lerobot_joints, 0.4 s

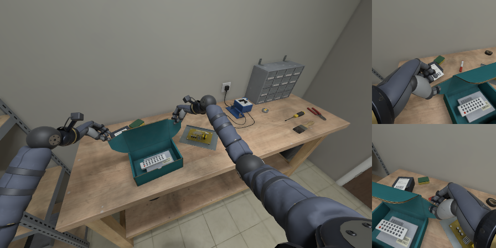R joints 49 15 -17 65 55 -67 9, 709 -127 204, -5 57 -82, 98 17 6, 0, tips 16 40 124, 21 53 125, 4 52 124, -12 50 121, -28 51 110. L joints 39 34 -24 95 48 -65 46, 653 189 238, 14 -56 -82, -99 -16 -6, 22, tips 15 -28 124, 21 -65 125, 4 -64 125, -12 -65 121, -27 -67 109. Torso joints 838. Base. Camera 132 -24 679, 73 -21 -64, -28 -96 0
{"right_j1.pos": 48.6, "right_j2.pos": 15.2, "right_j3.pos": -16.9, "right_j4.pos": 65.3, "right_j5.pos": 54.5, "right_j6.pos": -67.5, "right_j7.pos": 9.3, "right_grip.pos": 0, "right_thumb_x.pos": 15.5, "right_thumb_y.pos": 39.7, "right_thumb_z.pos": 123.5, "right_index_x.pos": 21.2, "right_index_y.pos": 53.1, "right_index_z.pos": 124.8, "right_middle_x.pos": 3.6, "right_middle_y.pos": 51.9, "right_middle_z.pos": 124.5, "right_ring_x.pos": -12.3, "right_ring_y.pos": 50.3, "right_ring_z.pos": 121.3, "right_little_x.pos": -27.7, "right_little_y.pos": 50.7, "right_little_z.pos": 109.6, "left_j1.pos": 39.3, "left_j2.pos": 34.1, "left_j3.pos": -24.2, "left_j4.pos": 94.9, "left_j5.pos": 48.2, "left_j6.pos": -65.0, "left_j7.pos": 46.1, "left_grip.pos": 22, "left_thumb_x.pos": 15.1, "left_thumb_y.pos": -28.2, "left_thumb_z.pos": 124.3, "left_index_x.pos": 21.1, "left_index_y.pos": -65.1, "left_index_z.pos": 124.9, "left_middle_x.pos": 4.3, "left_middle_y.pos": -64.4, "left_middle_z.pos": 124.9, "left_ring_x.pos": -12.4, "left_ring_y.pos": -65.2, "left_ring_z.pos": 121.2, "left_little_x.pos": -27.4, "left_little_y.pos": -67.1, "left_little_z.pos": 109.2, "t1.pos": 837.9, "forward.pos": 0.0, "left.pos": 0.0, "turn_left.pos": 0.0}

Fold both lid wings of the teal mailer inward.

{"right_j1.pos": 48.6, "right_j2.pos": 15.2, "right_j3.pos": -16.9, "right_j4.pos": 65.4, "right_j5.pos": 54.4, "right_j6.pos": -67.5, "right_j7.pos": 9.5, "right_grip.pos": 0, "right_thumb_x.pos": 15.5, "right_thumb_y.pos": 56.7, "right_thumb_z.pos": 116.5, "right_index_x.pos": 20.3, "right_index_y.pos": 44.6, "right_index_z.pos": 121.5, "right_middle_x.pos": 4.4, "right_middle_y.pos": 47.4, "right_middle_z.pos": 122.7, "right_ring_x.pos": -11.6, "right_ring_y.pos": 46.0, "right_ring_z.pos": 119.3, "right_little_x.pos": -27.8, "right_little_y.pos": 50.7, "right_little_z.pos": 109.6, "left_j1.pos": 39.7, "left_j2.pos": 32.5, "left_j3.pos": -25.3, "left_j4.pos": 93.1, "left_j5.pos": 46.9, "left_j6.pos": -65.1, "left_j7.pos": 46.9, "left_grip.pos": 22, "left_thumb_x.pos": 15.0, "left_thumb_y.pos": -28.4, "left_thumb_z.pos": 124.0, "left_index_x.pos": 21.3, "left_index_y.pos": -65.3, "left_index_z.pos": 125.0, "left_middle_x.pos": 4.4, "left_middle_y.pos": -64.2, "left_middle_z.pos": 125.0, "left_ring_x.pos": -12.4, "left_ring_y.pos": -65.2, "left_ring_z.pos": 121.2, "left_little_x.pos": -27.0, "left_little_y.pos": -66.6, "left_little_z.pos": 109.1, "t1.pos": 837.9, "forward.pos": 0.0, "left.pos": 0.0, "turn_left.pos": 0.0}
